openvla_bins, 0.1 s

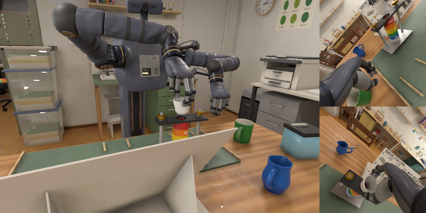R 73 -24 591, -2 95 31, 34 29 -89, 50, tips 15 14 124, 24 79 125, 6 79 125, -10 43 56, -22 42 51. L 243 27 813, -2 95 30, -4 -30 95, 11, tips 15 -34 124, 24 -60 126, 6 -60 126, -10 -40 66, -21 -39 59. Base. Camera 411, 2 -95 -31

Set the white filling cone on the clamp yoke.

128 130 129 128 128 128 95 128 128 128 128 128 128 128 128 128 128 128 128 128 128 128 128 128 128 128 128 128 29 128 128 128 128 128 128 128 128 128 128 128 128 128 128 128 128 128 128
